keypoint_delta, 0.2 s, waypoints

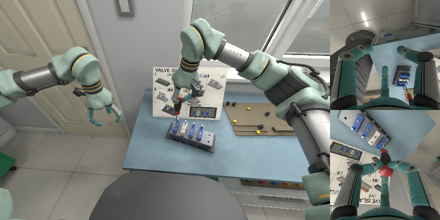R 61 354 404, -11 99 8, -98 -12 14, 16, tips 0 -14 144, 13 8 143, -17 9 145. L -238 413 353, 0 100 1, -24 0 97, 63, tips 0 39 147, 34 -20 147, -34 -20 146. Base. Head 5 46. Camera 1393, 0 72 69, 100 0 0

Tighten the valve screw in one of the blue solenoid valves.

R505500512477499495510502466t501506497i481494489m517495492 L500500500i500500500m500500500 B500500500
